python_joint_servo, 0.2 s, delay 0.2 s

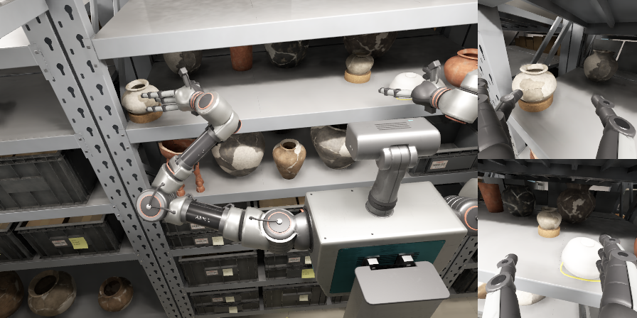R joints 139 56 -68 128 -103 90 -32, 424 -201 1630, 97 14 -18, 17 -97 15, 126, tips 0 -75 145, 23 73 147, 0 74 147, -23 73 147. L joints 103 75 -49 131 38 -108 146, 454 549 1670, 80 59 -11, 60 -80 0, 112, tips 0 66 145, 23 -102 129, 0 -64 147, -23 -102 129. Torso joints 874. Base. Camera -476 343 2118, 77 1 -63, -5 -100 -8
right.servo_j([2.421, 0.969, -1.186, 2.231, -1.794, 1.565, -0.561])
right.gripper.move(0.126)
right.move_thumb(0.000, -0.075, 0.145)
right.move_index(0.023, 0.073, 0.147)
right.move_middle(0.000, 0.074, 0.147)
right.move_ring(-0.023, 0.073, 0.147)
left.servo_j([1.792, 1.317, -0.859, 2.288, 0.669, -1.885, 2.544])
left.gripper.move(0.112)
left.move_thumb(0.000, 0.066, 0.145)
left.move_index(0.023, -0.102, 0.129)
left.move_middle(0.000, -0.064, 0.147)
left.move_ring(-0.023, -0.102, 0.129)
torso.move(0.874)
base.move(0.000, 0.000, 0.000)

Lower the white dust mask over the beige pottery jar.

right.servo_j([2.394, 1.275, -1.155, 2.308, -1.681, 1.436, -0.784])
right.move_thumb(0.000, -0.076, 0.145)
left.servo_j([1.812, 1.373, -0.762, 2.383, 0.891, -1.834, 2.557])
left.move_middle(0.000, -0.064, 0.146)
